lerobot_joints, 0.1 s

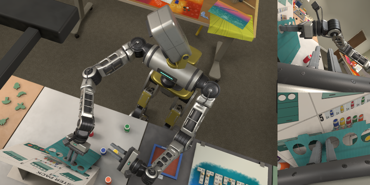R joints 75 24 -68 68 -136 61 39, 703 -149 122, 72 6 -69, 9 -100 0, 12. L joints 50 5 -13 65 -80 80 -34, 559 -10 211, 0 -100 0, -85 0 53, 20. Torso joints 339. Base. Camera 781 193 1240, -45 -23 -86, -57 82 8
{"right_j1.pos": 75.1, "right_j2.pos": 24.4, "right_j3.pos": -67.8, "right_j4.pos": 67.9, "right_j5.pos": -136.1, "right_j6.pos": 61.5, "right_j7.pos": 39.1, "right_grip.pos": 11, "left_j1.pos": 50.0, "left_j2.pos": 5.1, "left_j3.pos": -13.4, "left_j4.pos": 65.1, "left_j5.pos": -79.8, "left_j6.pos": 79.9, "left_j7.pos": -34.4, "left_grip.pos": 18, "t1.pos": 338.6, "forward.pos": 0.0, "left.pos": 0.0, "turn_left.pos": 0.0}

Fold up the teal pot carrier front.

{"right_j1.pos": 75.4, "right_j2.pos": 24.5, "right_j3.pos": -67.7, "right_j4.pos": 68.2, "right_j5.pos": -136.2, "right_j6.pos": 61.9, "right_j7.pos": 39.3, "right_grip.pos": 7, "left_j1.pos": 50.0, "left_j2.pos": 5.1, "left_j3.pos": -13.4, "left_j4.pos": 65.2, "left_j5.pos": -79.8, "left_j6.pos": 79.9, "left_j7.pos": -34.4, "left_grip.pos": 18, "t1.pos": 338.7, "forward.pos": 0.0, "left.pos": 0.0, "turn_left.pos": 0.0}
